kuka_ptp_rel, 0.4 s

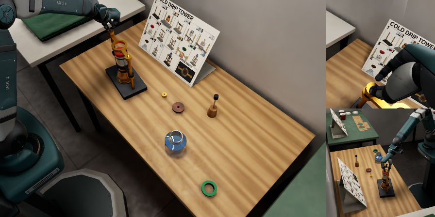R joints -23 24 101 14 28, 618 266 277, 0 30 -95, 100 1 0, 4, tips 14 36 124, 15 65 127, 7 44 74. Torso joints 587. Base. Camera 155 -549 966, 39 41 -82, 72 -69 0

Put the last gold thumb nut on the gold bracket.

PTP_REL {A1 0.28, A2 -0.53, A3 -0.01, A4 0.52, A5 -0.21}
GRIP(9.4)
SET_thumb({thumb_x 1.6, thumb_y -9.7, thumb_z -0.3})
SET_index({index_x 1.3, index_y 5.7, index_z -1.9})
SET_base({forward 0.0, left 0.0, turn_left -0.05})
